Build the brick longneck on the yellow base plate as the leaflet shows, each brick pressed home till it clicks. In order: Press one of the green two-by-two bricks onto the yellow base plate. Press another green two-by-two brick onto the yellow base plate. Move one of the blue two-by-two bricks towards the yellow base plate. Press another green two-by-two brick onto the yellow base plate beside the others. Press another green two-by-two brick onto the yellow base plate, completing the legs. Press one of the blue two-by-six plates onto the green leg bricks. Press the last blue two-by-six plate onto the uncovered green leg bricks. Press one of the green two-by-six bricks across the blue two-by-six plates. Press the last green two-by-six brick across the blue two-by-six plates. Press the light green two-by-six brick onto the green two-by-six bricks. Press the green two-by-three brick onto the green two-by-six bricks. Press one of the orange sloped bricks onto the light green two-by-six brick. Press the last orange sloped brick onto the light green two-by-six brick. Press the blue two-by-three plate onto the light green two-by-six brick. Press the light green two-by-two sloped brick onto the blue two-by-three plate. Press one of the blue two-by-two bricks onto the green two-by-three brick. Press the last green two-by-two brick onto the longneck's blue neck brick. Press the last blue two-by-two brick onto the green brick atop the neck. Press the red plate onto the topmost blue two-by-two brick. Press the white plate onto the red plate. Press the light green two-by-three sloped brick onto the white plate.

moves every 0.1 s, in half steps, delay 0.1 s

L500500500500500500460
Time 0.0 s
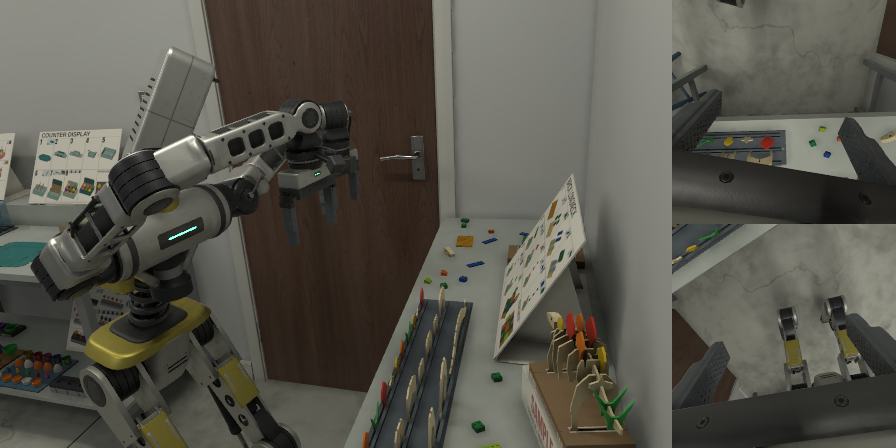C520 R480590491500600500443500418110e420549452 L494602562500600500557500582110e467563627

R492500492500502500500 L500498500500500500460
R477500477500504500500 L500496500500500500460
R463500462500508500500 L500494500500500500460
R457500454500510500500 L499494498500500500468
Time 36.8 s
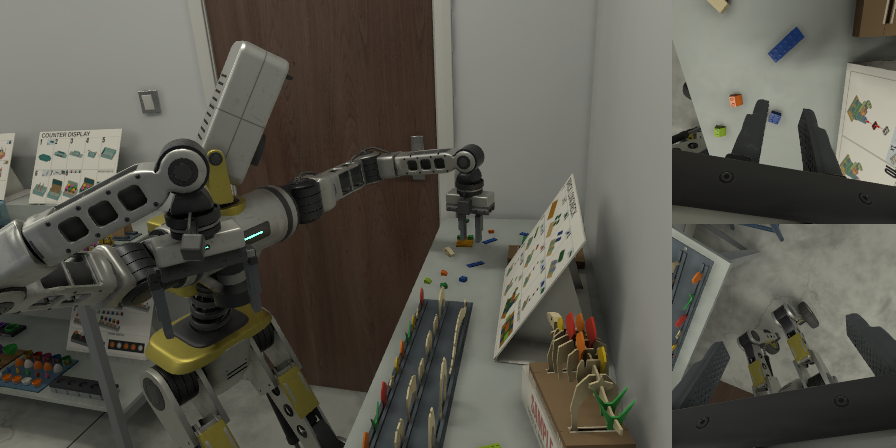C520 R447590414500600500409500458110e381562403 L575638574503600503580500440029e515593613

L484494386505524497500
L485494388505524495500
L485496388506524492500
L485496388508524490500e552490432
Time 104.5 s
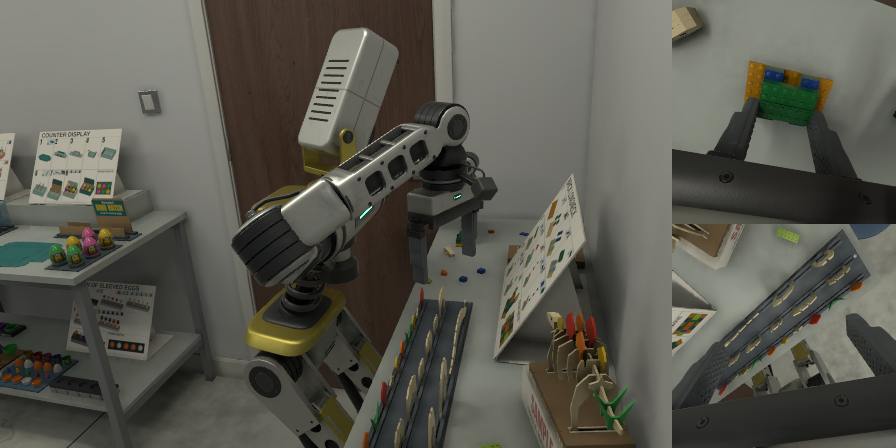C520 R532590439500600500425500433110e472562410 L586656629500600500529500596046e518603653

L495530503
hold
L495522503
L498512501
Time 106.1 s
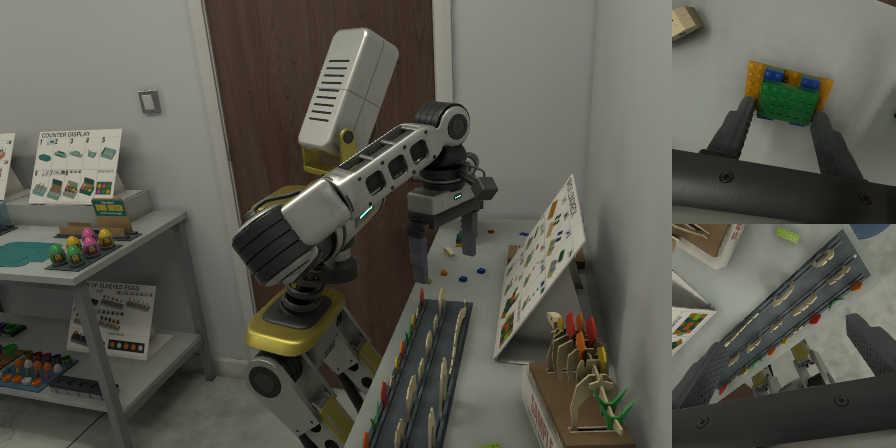C520 R532590439500600500425500433110e472562410 L586656629500600500529500596053e518603653

L493462452500490500500
L488466423500482500476
L482468403500476500500
L482470395500472500500
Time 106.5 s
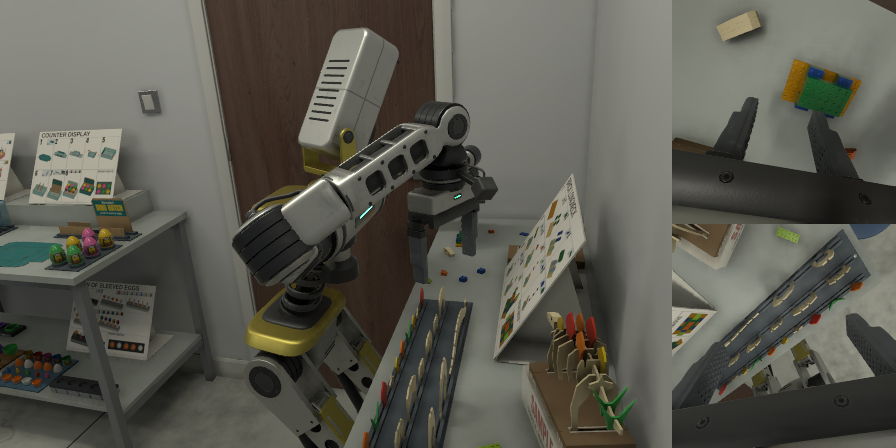C520 R532590439500600500425500433110e472562410 L584649619500600500521500598048e521603653

L484472393500470500500e566484491
L482476395499470502500e573482487
L482486403498474501500
L485500413498480501500
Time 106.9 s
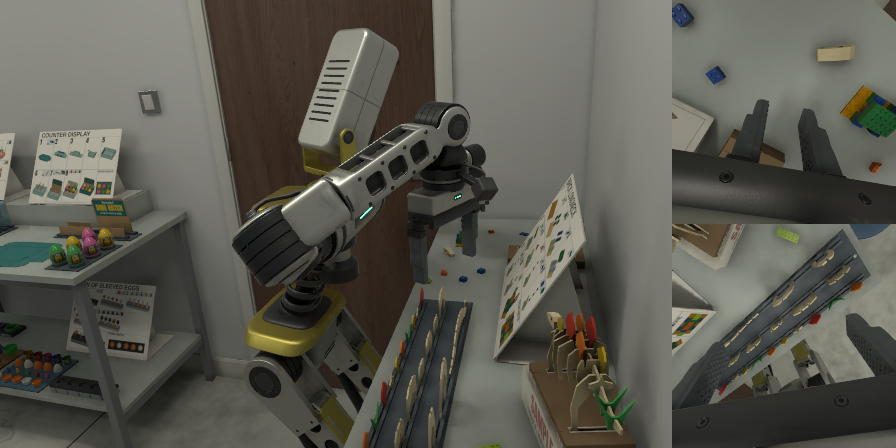C520 R532590439500600500425500433110e472562410 L580643594500600500498500600029e534599651

L490516439498486501500
L495528464498490501500
L498522486
hold
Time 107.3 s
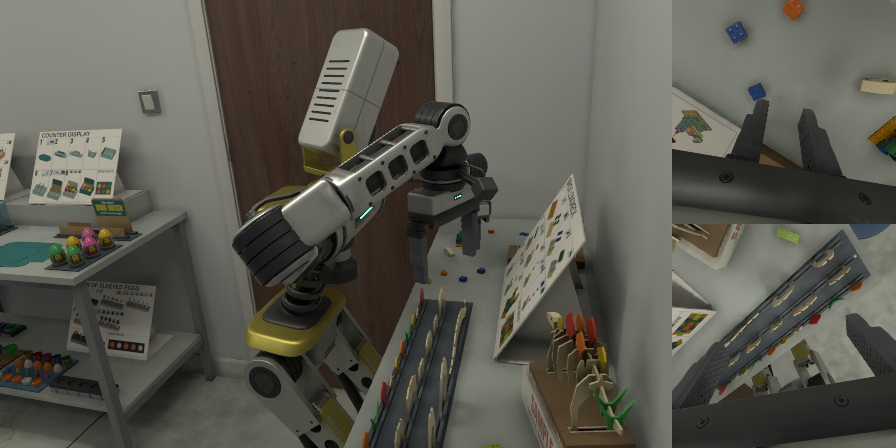C520 R532590439500600500425500433110e472562410 L578646583500600500488500599029e545594647

L500500500500500500500
hold
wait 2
B499500494
B497500484
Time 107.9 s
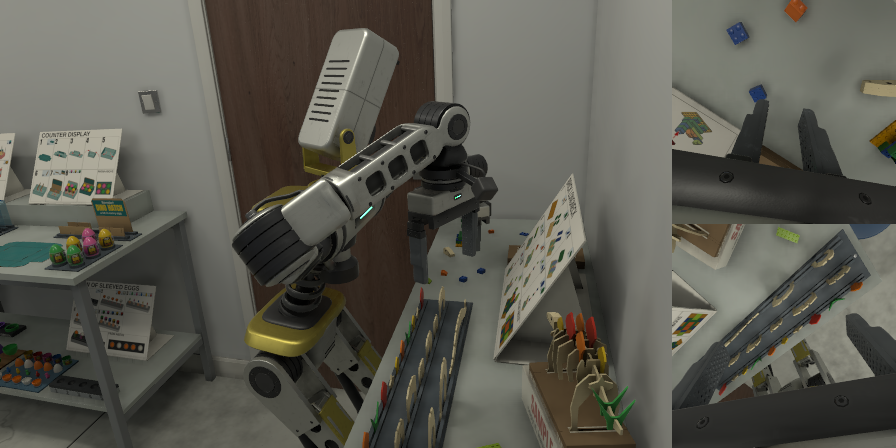C520 R532590439500600500425500433110e472562410 L578646583500600500488500599029e545594647

B495500472
B493500461
R498500499 L499500498 B491500451
B490501442
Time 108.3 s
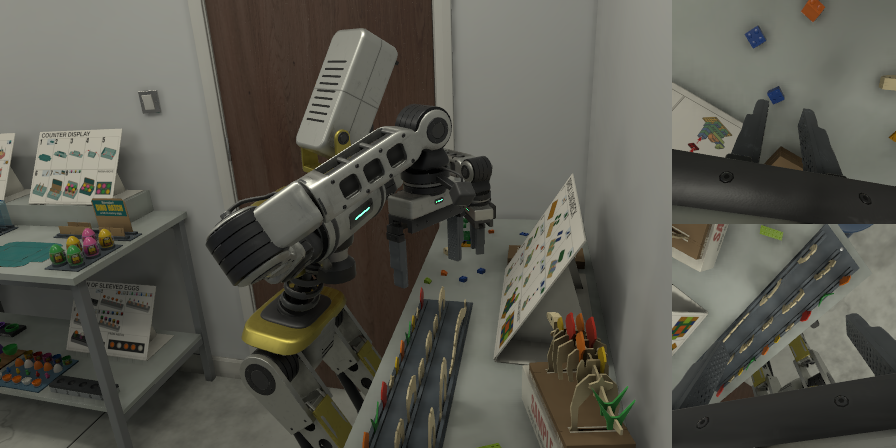C520 R525590437500600500422500438110e461562411 L579646577500600500494500600029e552594643

L499500498 B488501435
B487501429
B487501424
B487501422
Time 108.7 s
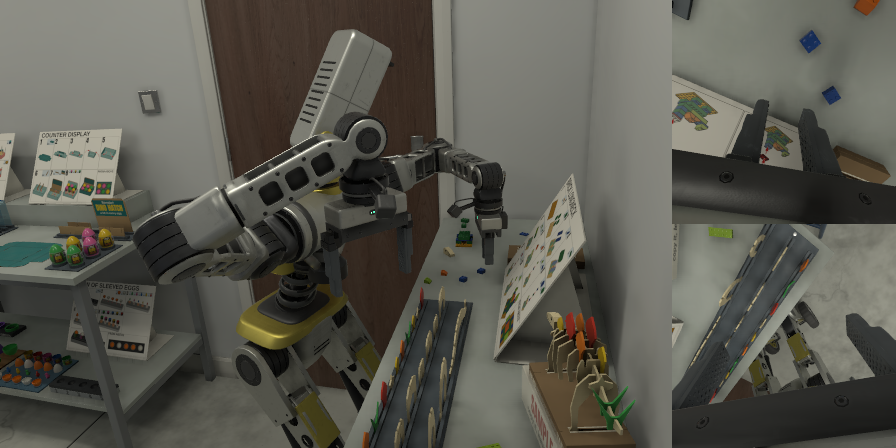C520 R499590433500600500410500455110e434562420 L582647558500600500515500599029e567594629

R500500500 L502500499 B486501421
B486501422
B487501424
B488501429
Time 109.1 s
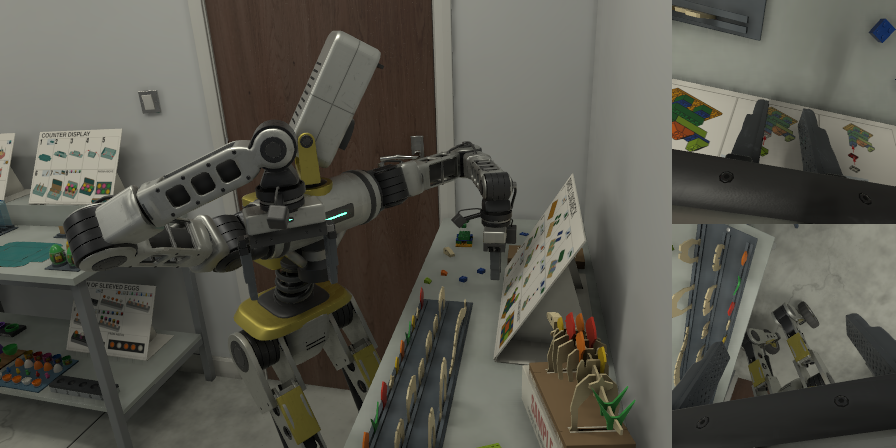C520 R470590434500600500403500478110e403562437 L580646537500600500537500593029e583594609

B489501435
B490500443
B491500452
R502500499 L501500502 B493500462
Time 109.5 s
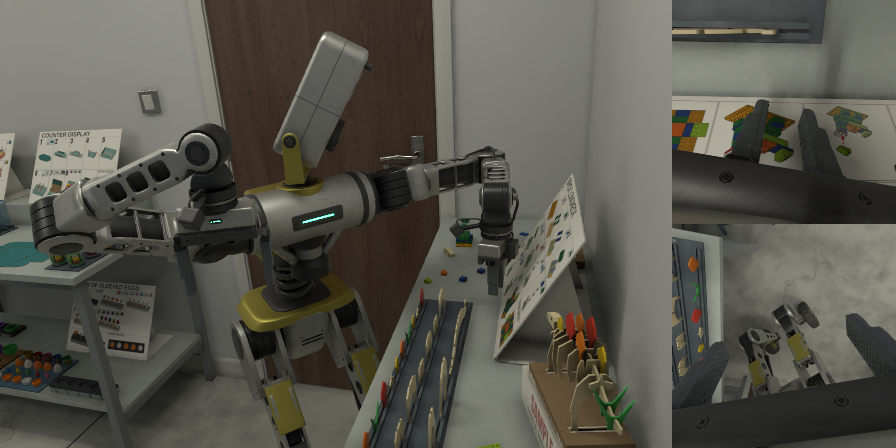C520 R446590441500600500400500497110e382562456 L574646520500600500555500584029e591594590

B495500473
B498500485
R502500499 L500500500
hold
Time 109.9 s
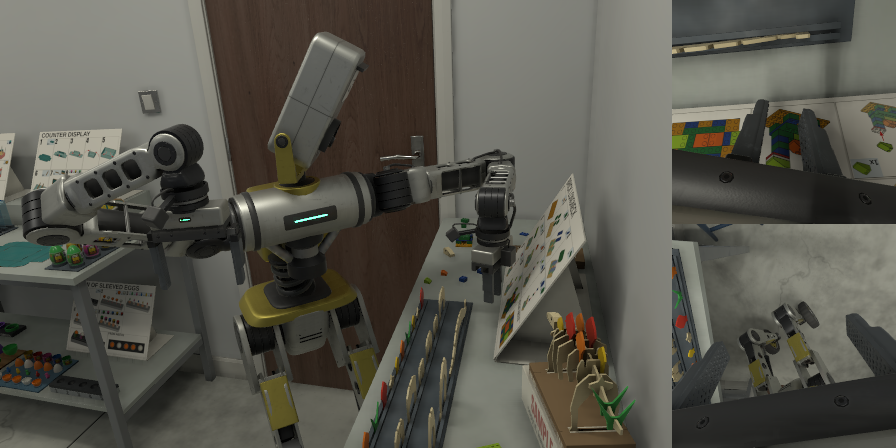C520 R437590445500600500400500506110e373562466 L571646513500600500562500579029e594594582

R502500499
hold
hold
L492500479500496500500
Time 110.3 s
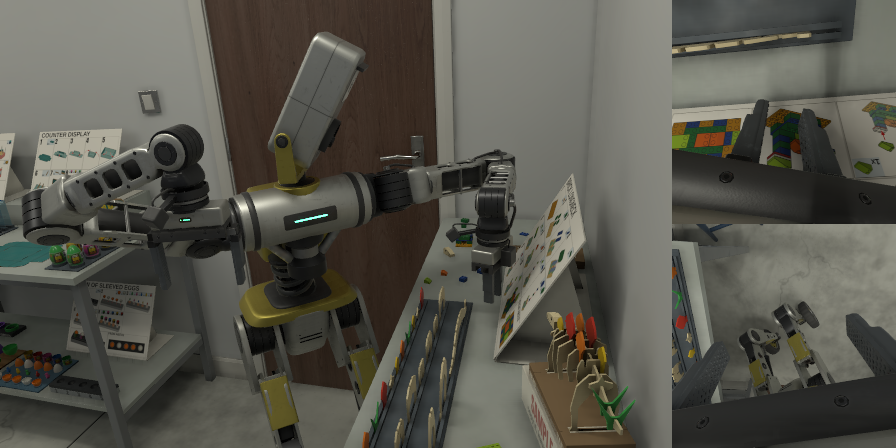C520 R437590445500600500400500506110e374562466 L571646513500600500562500579029e594594582

L486500456500492500500
L478502433500488500500
L471502417500484500500
L468502403500478500500
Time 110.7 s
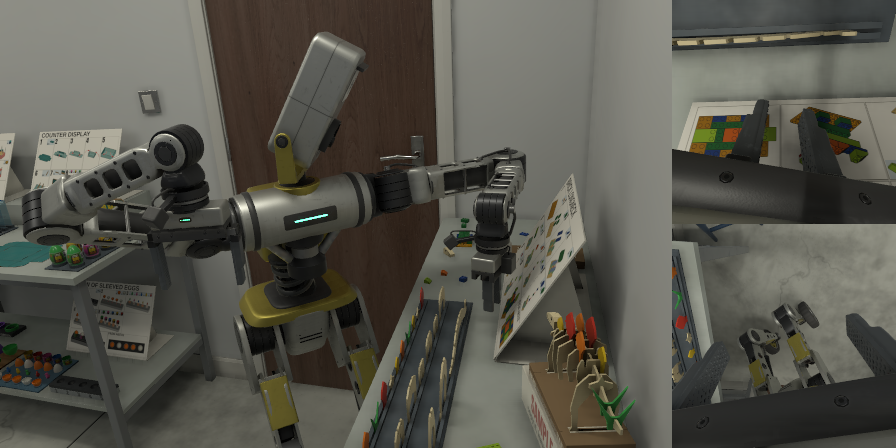C520 R437590445500600500400500506110e374562466 L567647502500600500556500583029e597591571

L466500395500474500500
L463500394498472501500e488474377
L463502394498472501500e480476385
L465502393498470501500
